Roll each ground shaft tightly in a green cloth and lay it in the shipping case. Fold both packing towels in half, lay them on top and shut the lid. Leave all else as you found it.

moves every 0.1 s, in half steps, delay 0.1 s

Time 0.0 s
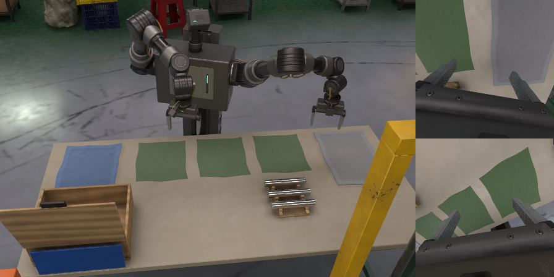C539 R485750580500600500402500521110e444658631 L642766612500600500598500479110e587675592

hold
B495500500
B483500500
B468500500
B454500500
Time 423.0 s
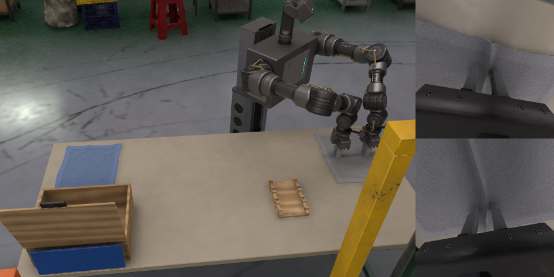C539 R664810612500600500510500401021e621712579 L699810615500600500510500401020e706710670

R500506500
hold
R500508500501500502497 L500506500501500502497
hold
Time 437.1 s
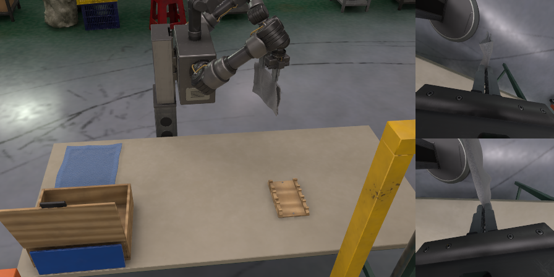C539 R589750683500600500593500536004e573664625 L577750715500600500593500536004e564669776

B442500500
B446500500
B453500500
B458500499
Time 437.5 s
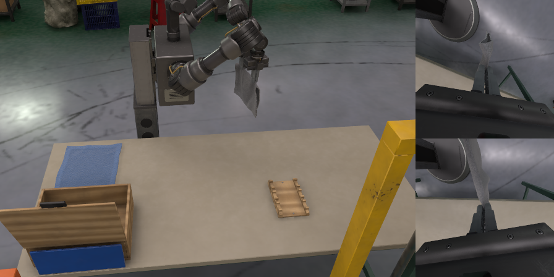C539 R565750680500600500593500536004e548664622 L552750712500600500593500536004e539669772

B465500499
B473500500
B482500500
B491500500
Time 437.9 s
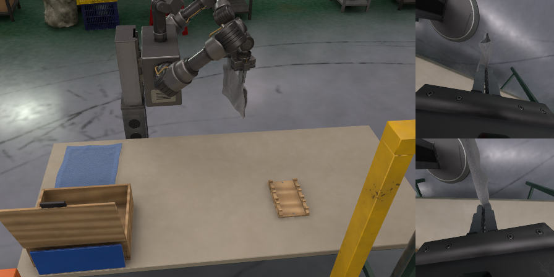C539 R551750678500600500593500536004e532664620 L538750710500600500593500536004e523669770

B497500499
B499500494
B498500486
B496500476
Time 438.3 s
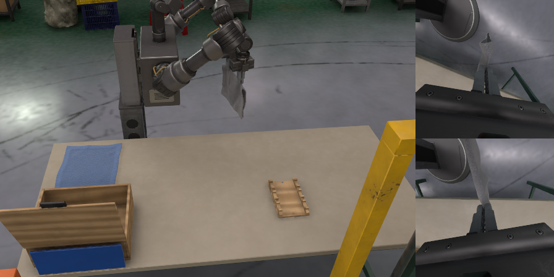C539 R550751676500600500594500535004e529664619 L537750709500600500594500535004e521669769

B495500467
L498498497 B493500459
R499500498 L501500497 B492500452
R499500498 B492500446
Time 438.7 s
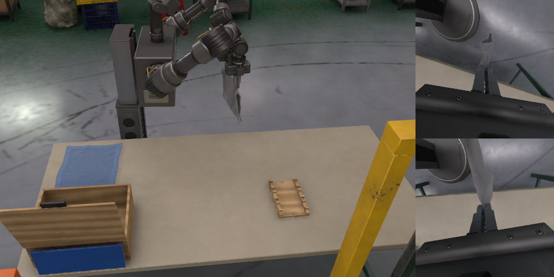C539 R543750664500600500597500525004e518664610 L535750698500600500597500525004e525669761

L497500499500502500500 B491500439
R499500498500502500500 B489500433
B488500428
L497498499 B488501423
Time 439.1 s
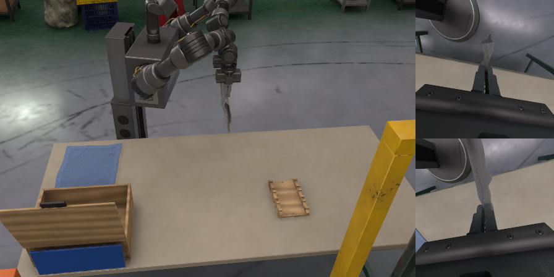C539 R530751645500600500600500507004e497664597 L528750680500600500600500506004e530669745

R497498499 B488501419
B487501419
L500500500 B487501418
L498500501499502498500 B487501417
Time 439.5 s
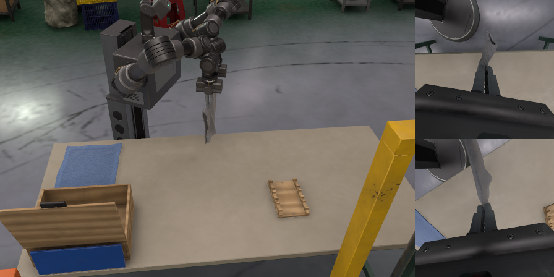C539 R508751624500600500598500482004e465664586 L515750659500600500598500482004e532669722

R499498503500502500500 B487501416
R500500500 B487501418
L501498502 B487501419
B488501423
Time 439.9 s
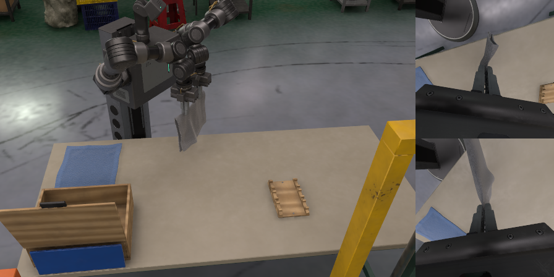C539 R482751610500600500591500458004e430664583 L496750641500600500591500458004e528669698

B488501427
B489501432
B490501437
B492501445
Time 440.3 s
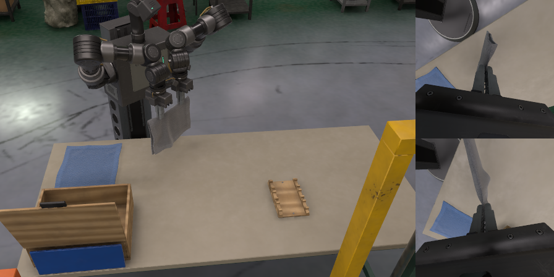C539 R456750602500600500580500440004e399664587 L477750630500600500580500440004e520669678

B492500452
R503500501 B493500460
B495500467
B496500474
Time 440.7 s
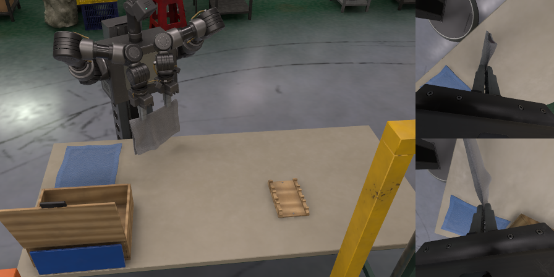C539 R439751601500600500571500429004e379664594 L463750625500600500571500429004e512669666

R503500501 L503500501 B497500483
R503500501500500500500 B499500493
L504500502
hold
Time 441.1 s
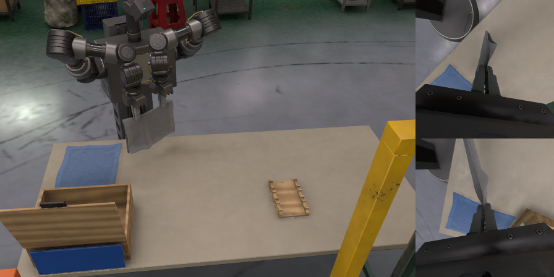C539 R434750601500600500568500427004e372664598 L459750624500600500568500426004e509669662

hold
hold
hold
hold
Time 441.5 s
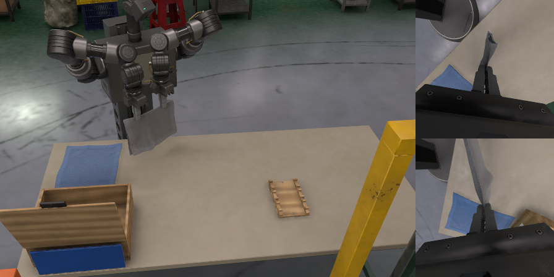C539 R434751601500600500568500427004e373664598 L460750624500600500568500426004e509669662

hold
hold
hold
hold
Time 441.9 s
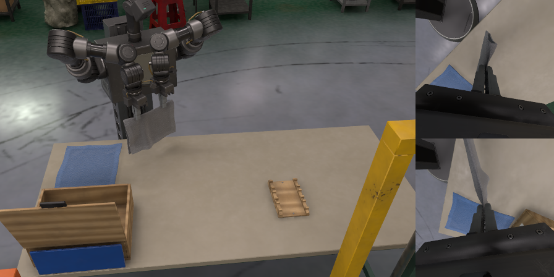C539 R434751601500600500568500427004e373664598 L460750624500600500568500426004e509669662

hold
hold
hold
hold
